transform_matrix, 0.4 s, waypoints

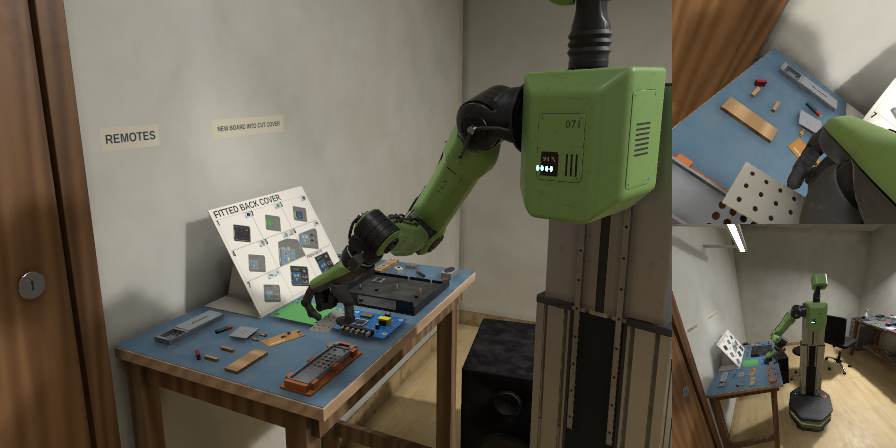R 319 -367 91, 0 0 -100, 31 -95 -1, 22, tips 17 21 107, 17 71 108, 6 45 63, -10 42 56. Base. Camera 1002 446 534, -64 -74 -22, -75 66 -3
matrix: 0.952 0.306 -0.004 0.319 0.306 -0.952 0.005 -0.367 -0.002 -0.006 -1.000 0.091; gripper: 0.022; thumb: 0.017 0.021 0.107; index: 0.017 0.071 0.108; middle: 0.006 0.045 0.063; ring: -0.010 0.042 0.056
base: 0.000 0.000 0.000

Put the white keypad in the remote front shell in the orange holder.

matrix: 0.951 0.311 -0.001 0.319 0.311 -0.951 0.001 -0.367 0.000 -0.002 -1.000 0.049; gripper: 0.007; thumb: 0.017 0.025 0.105; index: 0.017 0.066 0.106; ring: -0.010 0.042 0.057
base: 0.000 0.000 -0.001
